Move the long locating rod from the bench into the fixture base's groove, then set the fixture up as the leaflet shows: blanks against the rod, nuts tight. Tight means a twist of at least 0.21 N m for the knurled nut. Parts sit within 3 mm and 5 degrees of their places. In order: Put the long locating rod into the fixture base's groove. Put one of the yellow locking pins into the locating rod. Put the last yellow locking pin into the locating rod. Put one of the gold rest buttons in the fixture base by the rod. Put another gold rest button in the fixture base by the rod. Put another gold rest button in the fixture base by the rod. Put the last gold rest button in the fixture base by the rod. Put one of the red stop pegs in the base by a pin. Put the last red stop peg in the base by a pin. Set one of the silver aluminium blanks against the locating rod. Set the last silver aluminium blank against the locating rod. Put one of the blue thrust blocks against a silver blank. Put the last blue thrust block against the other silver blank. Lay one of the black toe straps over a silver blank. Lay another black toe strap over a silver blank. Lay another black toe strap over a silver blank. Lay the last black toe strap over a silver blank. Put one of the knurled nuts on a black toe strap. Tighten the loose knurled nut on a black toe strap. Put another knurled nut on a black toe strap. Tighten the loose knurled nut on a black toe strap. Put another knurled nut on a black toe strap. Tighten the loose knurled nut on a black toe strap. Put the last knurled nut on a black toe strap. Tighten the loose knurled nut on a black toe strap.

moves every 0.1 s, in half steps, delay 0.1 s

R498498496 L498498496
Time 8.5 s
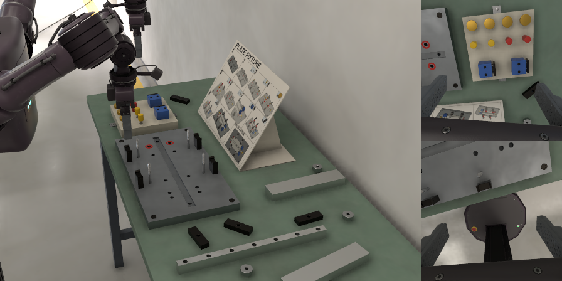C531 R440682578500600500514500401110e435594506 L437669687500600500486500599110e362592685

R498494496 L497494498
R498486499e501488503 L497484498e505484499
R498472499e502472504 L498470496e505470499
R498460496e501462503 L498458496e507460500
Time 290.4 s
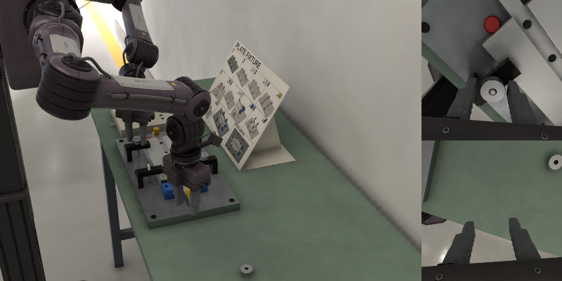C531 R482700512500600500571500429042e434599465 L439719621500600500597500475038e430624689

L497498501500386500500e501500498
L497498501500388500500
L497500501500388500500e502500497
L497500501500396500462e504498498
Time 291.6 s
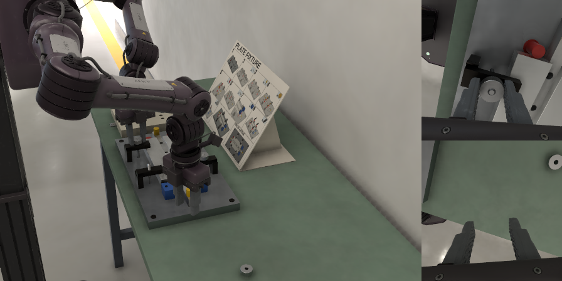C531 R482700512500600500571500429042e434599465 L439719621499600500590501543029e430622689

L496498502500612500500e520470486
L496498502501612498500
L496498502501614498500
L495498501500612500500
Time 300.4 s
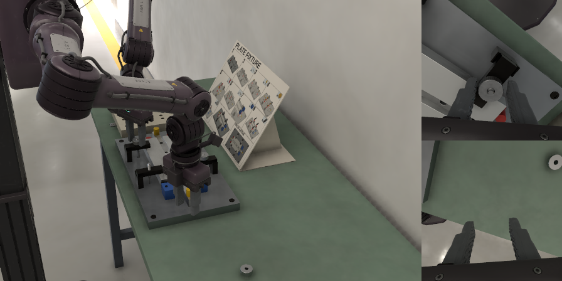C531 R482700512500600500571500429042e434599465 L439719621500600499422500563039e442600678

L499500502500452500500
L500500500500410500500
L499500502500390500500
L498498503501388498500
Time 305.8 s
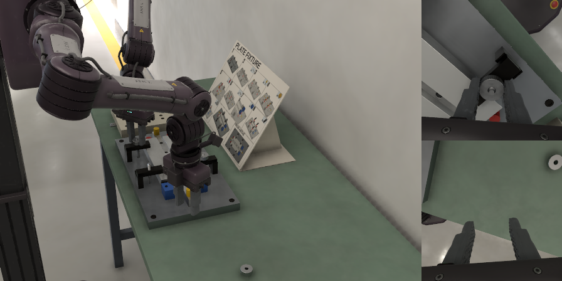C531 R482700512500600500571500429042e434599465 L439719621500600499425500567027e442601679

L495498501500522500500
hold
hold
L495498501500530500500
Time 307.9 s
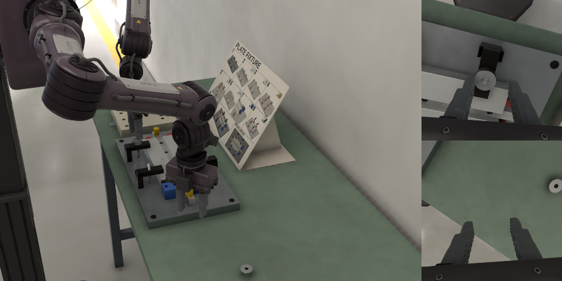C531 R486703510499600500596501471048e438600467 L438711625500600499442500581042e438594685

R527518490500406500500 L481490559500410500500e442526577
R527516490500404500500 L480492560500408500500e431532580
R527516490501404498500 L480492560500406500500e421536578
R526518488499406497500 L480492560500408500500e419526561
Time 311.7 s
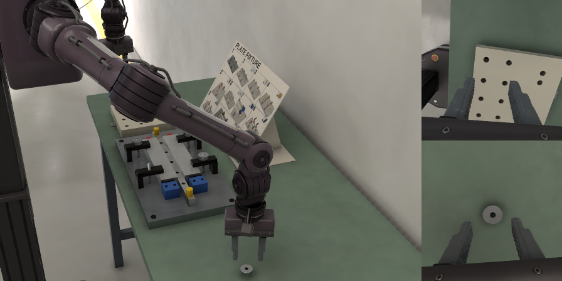C531 R518726499500600500400500506048e462610482 L414700707499600500592500539042e347602713

R496522500
R497534498
R497540498
R498536499
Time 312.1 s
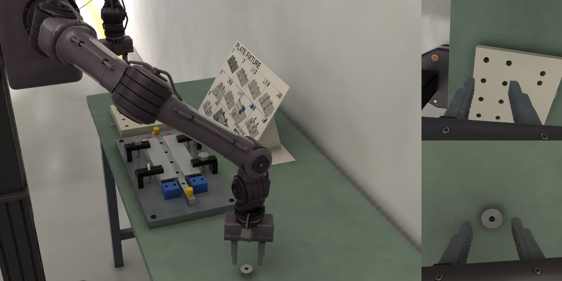C531 R517731499500600500400500506048e463612484 L414700707500600500592500539042e347602713

R497526501
R497514501
hold
hold
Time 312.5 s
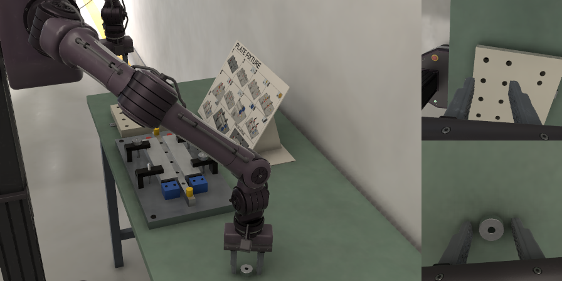C531 R517737499500600500400500505048e465615486 L414700707499600500592500539042e347602713

R497498498498500499460
R498498499500500500460
R498498499500500500460
hold
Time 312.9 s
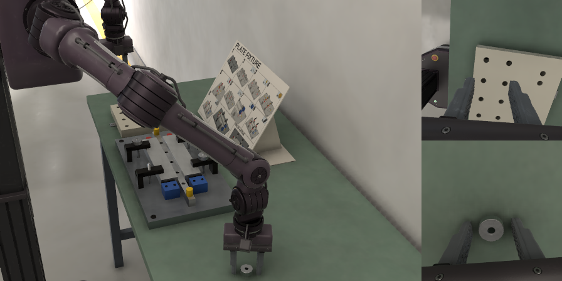C531 R517737499500600500400500506048e465615486 L414700707499600500592500539042e347602713

R498498499501500498460
R498498499501500498469
R497498501500500500500
R497498501
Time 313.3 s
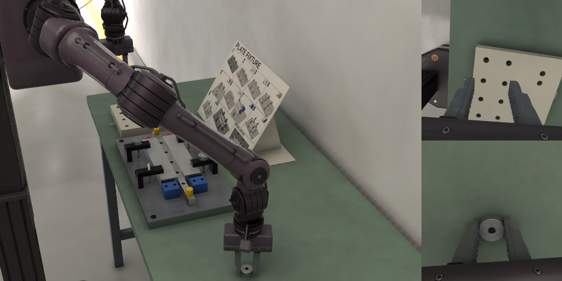C531 R517737499500600500400500505029e465615486 L414700707499600500592500539042e347602713

hold
hold
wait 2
R494484506500498500500
R486470515500492500500
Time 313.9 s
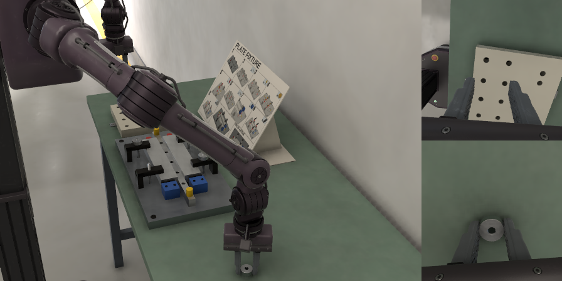C531 R517737499500600500400500505029e464615485 L414700707499600500592500539042e347602713

R468466542500478500500
R449470565500464500500
R441472579500456500500
R438474584500454500500
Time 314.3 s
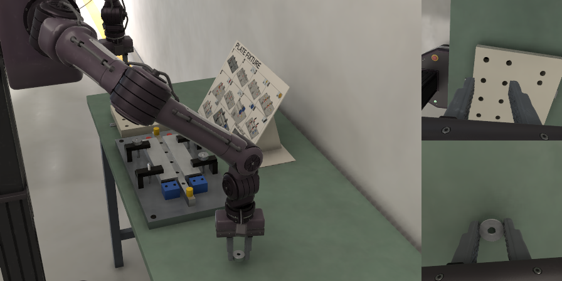C531 R509730510500600500401500485029e461610481 L414700707499600500592500539042e347602713

R440474585500454500500e507488504
R438474584500454500500
R438474584502454501500
R437476581501456503500
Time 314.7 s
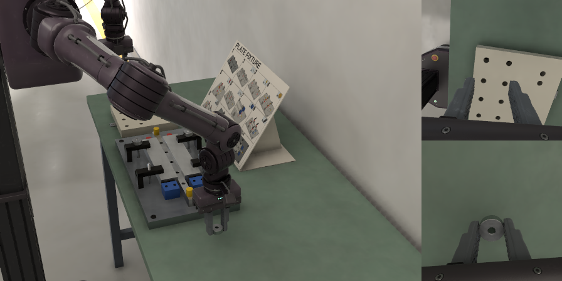C531 R496725529501600500412501452029e462608482 L414700707499600500592500539042e347601713

R439474582500456500500
R439474582500454500500
R439474582500454500500
R439476582500456500500
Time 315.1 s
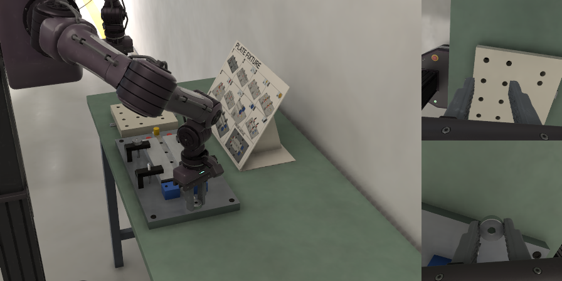C531 R483719547500600500434500425029e468609488 L414700707499600500592500539042e347601713

R439476582500456500500e546504563
R439474582500454500500
R439474582500454500500
R437476581501456503500
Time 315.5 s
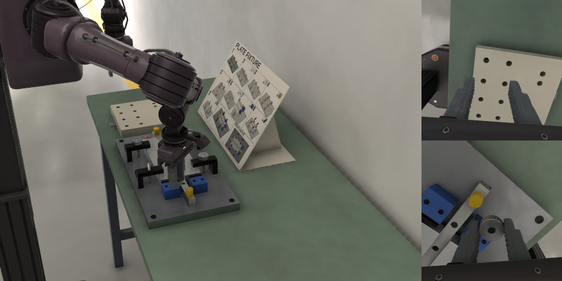C531 R470714566500600500464500407029e478611503 L414700707499600500592500539042e347601713

R438476580501456503500
R442478573500458500500
R459494553500470500500
R476510528500484500500
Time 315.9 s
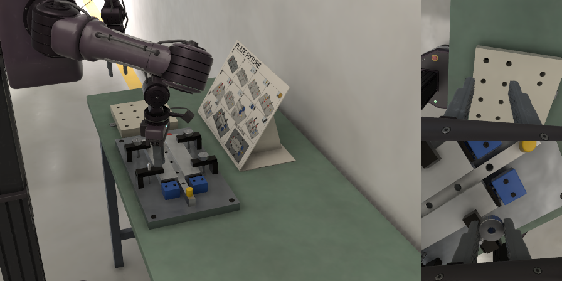C531 R458709583500600500495500400029e484613521 L414700707499600500592500539042e347601713

R490512508
hold
hold
hold
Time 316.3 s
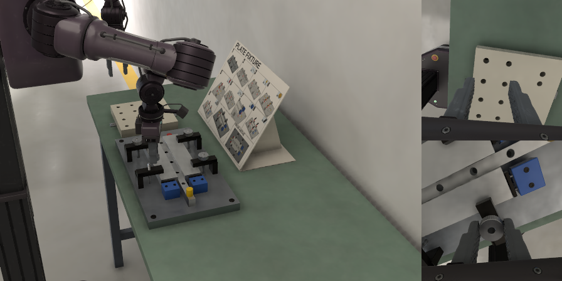C531 R456712585500600500499500400029e484614523 L414700707500600500592500539042e347601713

hold
hold
R489500498
R481500496
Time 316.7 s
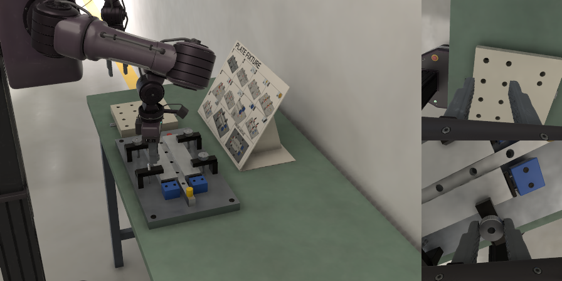C531 R456711585500600500499500400029e484614524 L414700707500600500592500539042e347601713

R479502497
R480502498
R488504497
R495506497
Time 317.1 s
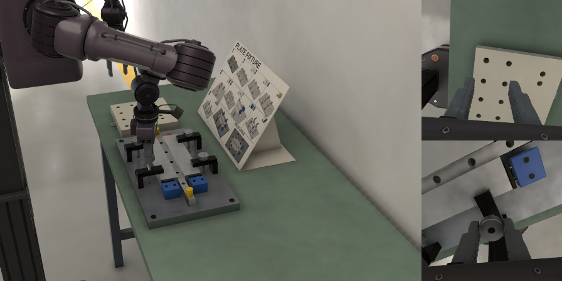C531 R452712585500600500499500400029e484616525 L414700707500600500592500539042e347601713

R498510499
R499514497
R499522497
R498526499
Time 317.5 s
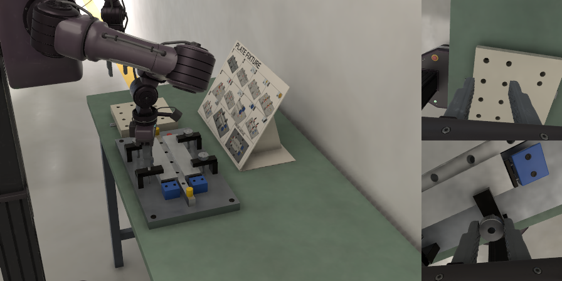C531 R452715585500600500499500400029e484618526 L414700707500600500592500539042e347601713

R498518499
hold
hold
R498500499503548499500
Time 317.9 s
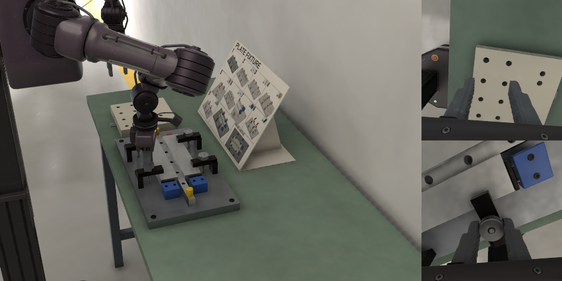C531 R452718585500600499499499400029e484619526 L414700707500600500592500539042e347601713

R497500501503598499500
R498500499500618500500
R498500499502618501500e490520489
R498500499503618499500
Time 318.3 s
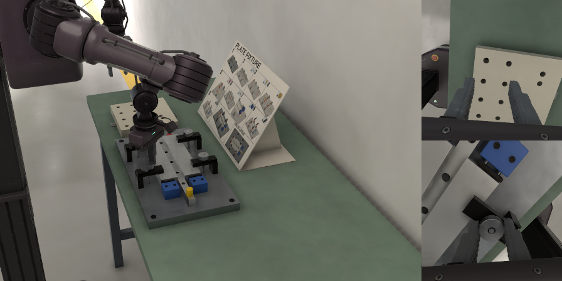C531 R452718585500600499445500417029e482623524 L414700707499600500592500539042e347601713

R498500499500618500500e494514494
R498500499500618500500e499502502
R498500499500618500500
R498500499500618500500e502500501
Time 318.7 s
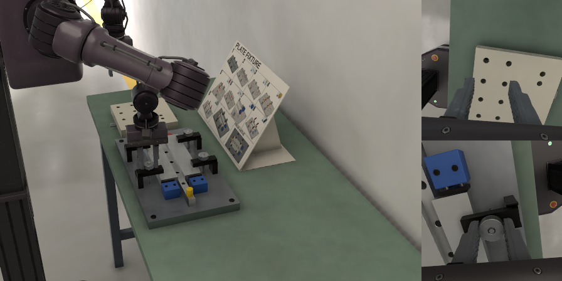C531 R452718586500600500400500502029e481626522 L414700707500600500592500539042e347601713

R498500499501618498500e502498504
R497500498500618500500e502498501
R497500498500618500500e502498501
R497500498500618500500
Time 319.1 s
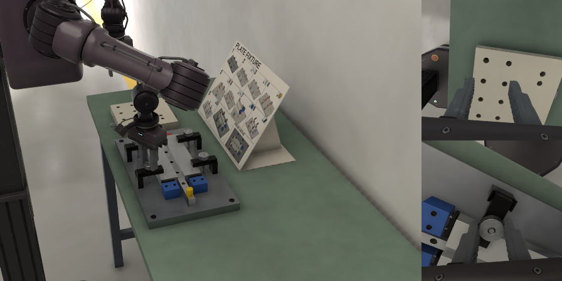C531 R452718585500600500431500572029e481625522 L414700707500600500592500539042e347602713

R497500498500618500500e500500500
R497500498500618500500e501498503
R497500498500618500500e502496504
R497500498500618500500e501498503
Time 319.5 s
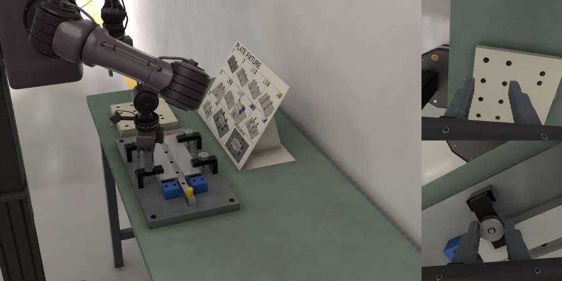C531 R452718585500600500525500597029e481625522 L414700707500600500592500539042e347602713

R497500498500618500500
R496500500500618500500e501500503
R496498500500618500500
R496498500500618500500e502498504
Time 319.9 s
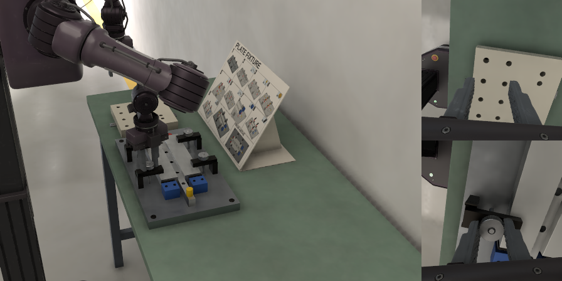C531 R452718585500600500586500551029e481625522 L414700707499600500592500539042e347601713

R496498500502618501500e502496501
R496498500502618501500e498502499
R496498500500610500500e501498503
R497498501500568500500
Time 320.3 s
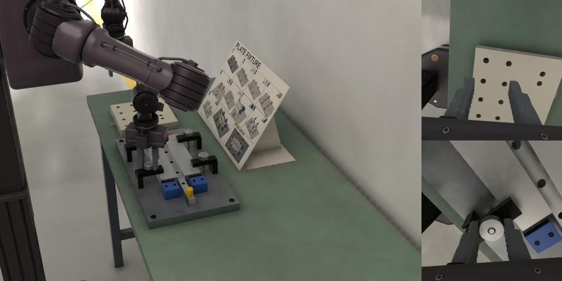C531 R452718585500600500590500456029e481625522 L414700707500600500592500539042e347602713

R497498501500524500500
hold
hold
R498498499500500500510
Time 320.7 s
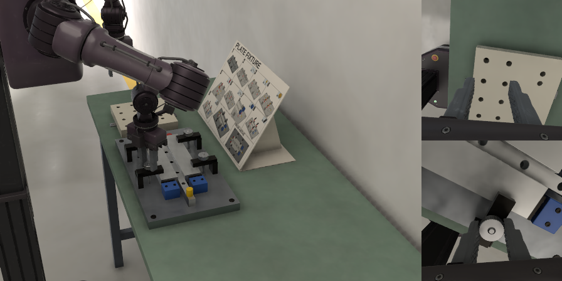C531 R452718585500600499579500438029e481625522 L414700707499600500592500539042e347601713

R498498499501500498509
hold
hold
R499500497500492500500
R499500497500452500500e508486507
